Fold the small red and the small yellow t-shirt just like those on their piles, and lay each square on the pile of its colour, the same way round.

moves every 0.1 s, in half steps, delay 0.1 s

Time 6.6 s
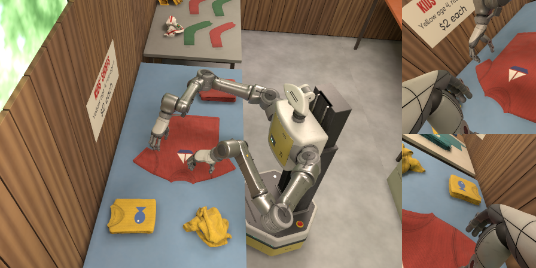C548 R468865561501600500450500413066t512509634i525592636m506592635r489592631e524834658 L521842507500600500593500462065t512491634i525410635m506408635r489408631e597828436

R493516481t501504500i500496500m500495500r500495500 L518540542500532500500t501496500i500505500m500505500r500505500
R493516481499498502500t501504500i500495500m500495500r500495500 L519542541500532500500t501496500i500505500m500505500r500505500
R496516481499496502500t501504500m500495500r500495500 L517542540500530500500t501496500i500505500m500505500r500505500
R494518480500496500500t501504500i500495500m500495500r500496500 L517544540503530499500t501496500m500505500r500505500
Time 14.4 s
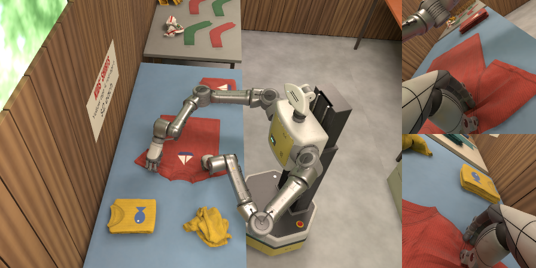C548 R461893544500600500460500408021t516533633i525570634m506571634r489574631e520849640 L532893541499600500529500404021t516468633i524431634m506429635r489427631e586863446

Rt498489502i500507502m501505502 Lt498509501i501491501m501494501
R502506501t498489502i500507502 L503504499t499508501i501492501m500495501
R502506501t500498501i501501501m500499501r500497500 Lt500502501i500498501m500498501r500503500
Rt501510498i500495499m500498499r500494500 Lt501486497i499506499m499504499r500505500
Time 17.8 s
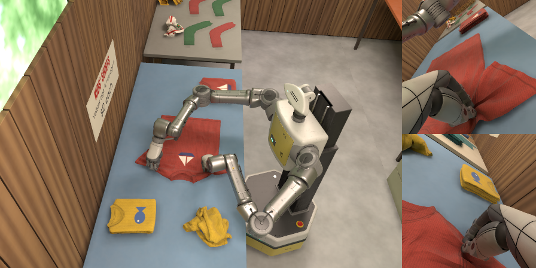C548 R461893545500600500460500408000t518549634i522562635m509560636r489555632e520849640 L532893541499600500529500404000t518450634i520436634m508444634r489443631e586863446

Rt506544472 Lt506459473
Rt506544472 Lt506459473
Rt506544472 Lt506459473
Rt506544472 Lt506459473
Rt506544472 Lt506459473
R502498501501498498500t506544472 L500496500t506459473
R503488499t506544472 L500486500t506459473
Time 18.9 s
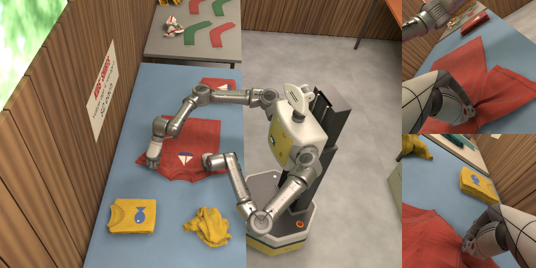C548 R461887544501600500463501407000t518549634i522562635m509560636r489555632e520845639 L532887540501600500528500404000t519449633i519435634m505454630r489445631e585858446

R502444497500494500500t506544472 L499444497500506500500t506460474
R503444495500492500500t506544472 L499444494498506499500t506460474
R502442494500490500500t506544472 L500444493500508500500t506460474
R502444494500488500500t506544472 L502444494500510500500t506460474
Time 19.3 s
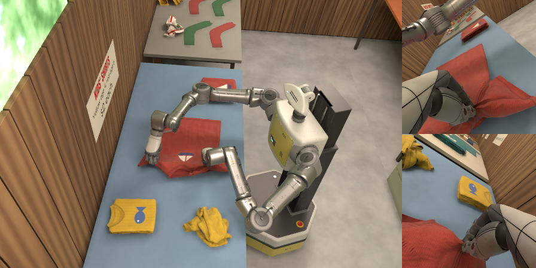C548 R461875543501600500468500405000t518549634i522562635m509560636r489555632e519839636 L532875539500600500523500403000t519449633i519435634m506454630r489444631e583850447

R502446494500488500500t506544472 L500444493500512500500t506460474
R503444492500488500500t506544472e499466468 L500446493500512500500t506460474
R502444489500488500500t506544472e501466465 L500446493500514500500t506460474
R502444489500486500500t506544472e501466461 L501446491500514500500t506460474
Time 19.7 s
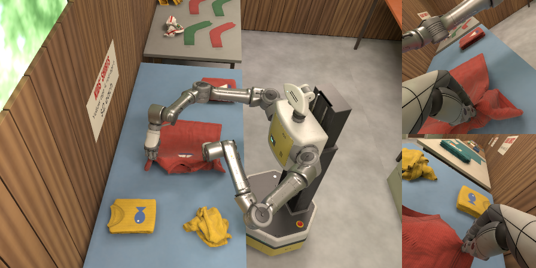C548 R461865542501600500476500403000t518549634i521562635m509560636r489555632e519834632 L531864538500600500515500401000t519449633i519435634m506454630r489444631e581845447

R502446489500484500500t506544472 L500444488500516500500t506460474
R502444489500484500500t506544472 L500446488498518499500t506460474
R503446488500484500500t506544472 L500446488498518499500t506460474
R503446488500482500500t506544472 L500448488500518500500t506460474
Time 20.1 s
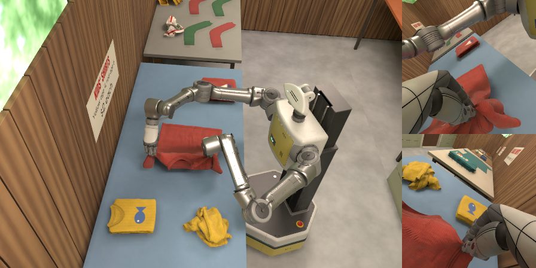C548 R461851539501600500489500401000t518549634i521562635m509560636r489555632e520824622 L531851535500600500501500400000t519449633i519435634m506454630r489444631e578837450

R503452488499484502500t506544472 L502454489500516500500t506460474
R504460490501486503500t506544472 L501460491500514500500t506460474
R503470495502488501500t506544472 L500470493500512500500t506460474
R503478495500492500500t506544472 L500478496500508500500t506460474
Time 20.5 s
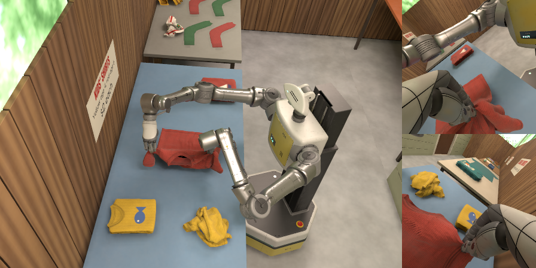C548 R461842536500600500501500400000t518549634i521562635m509560636r489555632e522818612 L531842533500600500489500401000t519449633i519435634m506454630r489444631e576832453

R504488498500496500500t506544472 L503488499498504499500t506460474
R503496502t506544472 Lt506460474
Rt506543472 Lt506460474
Rt506543472 Lt506460474
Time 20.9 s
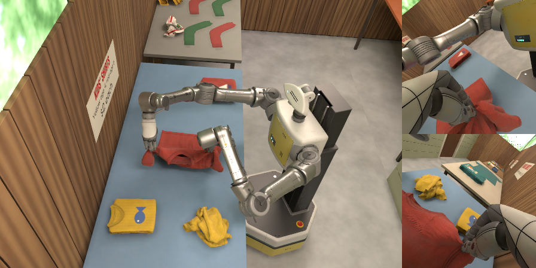C548 R461840536501600500504500400000t518549634i521562635m509560636r489555632e523816610 L531840532501600500486500401000t519449633i519435634m506454630r489444631e576831453

Rt506543472 Lt506460474
Rt506543472 Lt506460474
Rt506543472 Lt506460474
R505500503t506543472 Lt506460474
Rt506543472 Lt506460474
R505498503t506543472 Lt506460474
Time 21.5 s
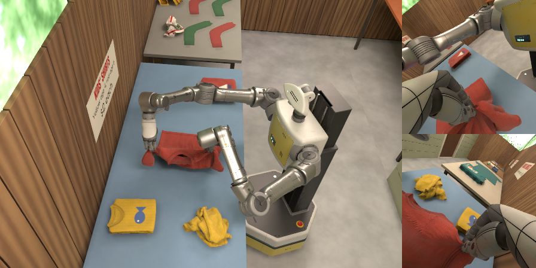C548 R461840536500600500504500400000t518549634i521562635m509560636r489555632e523817610 L531840532501600500486500401000t519449633i519435634m506454630r489444631e576831453

Rt506543472 Lt506460474
Rt506543472 Lt506460474
Rt506543472 Lt506460474
Rt506543472 Lt506460474
Rt506543472 Lt506460474
Rt506543472 L503496499t506460474
R504490500t506543472 L503490499t506460474
R504480500t506543472e503480488 L502480501t506460474e499484502
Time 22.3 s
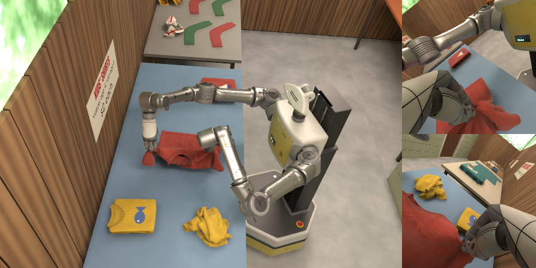C548 R461840536501600500504500400000t518549634i521562635m509560636r489555632e523816610 L531839532501600500486500401000t519449633i519435634m506454630r489444631e576831453

R506470502t506543472e503468492 L502470501t506460474e500472500
R505462503t506543472e502462489 L503462502t506460474e499466502
R505456503t506543472e502460485 L503456502t506460474e498464503
R503450502t506543472e505454482 L502450501t506460474e498458503
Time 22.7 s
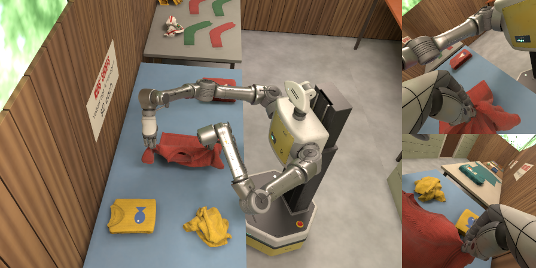C548 R461833536500600500504500400000t518549634i521562635m509560636r489555632e523808610 L531832532501600500486500401000t519449633i519435634m506454630r489444631e576823454

R503452502t506543472e505456482 L502452501t506460474e498460503
R504456500t506543472e502460485 L502458501t506460474e499462502
R504458500t506543472e503458488 L502458501t506460474e499462502
R503460502t506543472e501460491 L502460501t506460474e499464502
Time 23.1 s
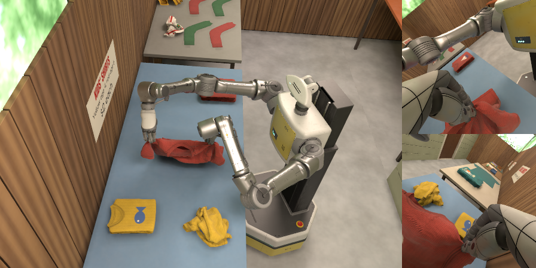C548 R461823536501600500504500400000t518549634i521562635m509560636r489555632e524798609 L531822532501600500486500401000t519449633i519435634m506454630r489444631e576813454

R505456503t506543472e502458489 L503456502t506460474e499462502
R505458503t506543472e503458488 L503456502t506460474e499462502
R505460503t506543472e503462488 L502460501t506460474e499464502
R506462502t506543472e501464487 L502462501t506460474e499468502
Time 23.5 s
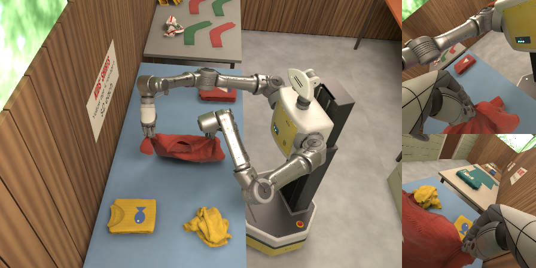C548 R461814536500600500504500400000t518549634i521562635m509560636r489555632e524789609 L531813532501600500486500401000t519449633i519435634m506454630r489444631e576804454

R504462500t506543472e501464487 L502462501t506460474e499468502
R503460502t506543472e501460487 L503458502t506460474e499464502
R505460503t506543472e502460489 L504458500t506460474e499464502
R505460503t506543472e502462489 L503462502t506460474e499466502
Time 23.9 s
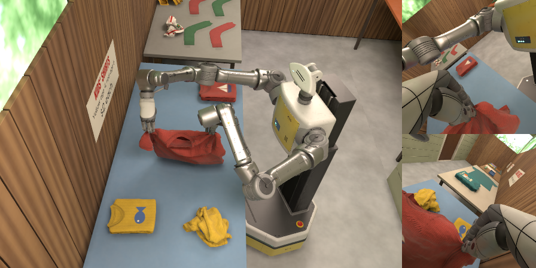C548 R461806536501600500504500400000t518549634i521562635m509560636r489555632e523783609 L530806532501600500486500401000t519449633i519435634m506454630r489444631e576798454

R505456503t506543472e502458485 L502458501t506460474e498462503
R504460500t506543472e503460488 L502458501t506460474e498462503
R506458502t506543472e503458488 L502458501t506460474e499462502
R505458503t506543472e503460488 L503458502t506460474e498464503
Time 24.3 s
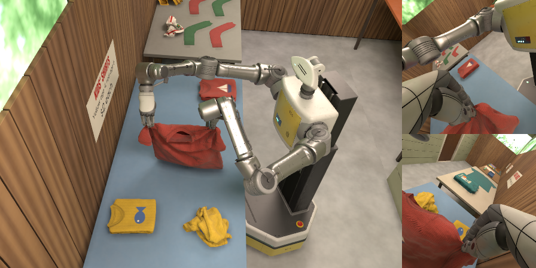C548 R461797536500600500504500400000t518549634i521562635m509560636r489555632e523774610 L531797532501600500486500401000t519449633i519435634m506454630r489444631e576789454

R505458503t506543472e501460487 L503458502t506460474e498464503
R506460502t506543472e501460487 L502458501t506460474e499462502
R505460503t506543472e501460487 L502460501t506460474e499464502
R505460503t506543472e501460487 L503460502t506460474e499464502
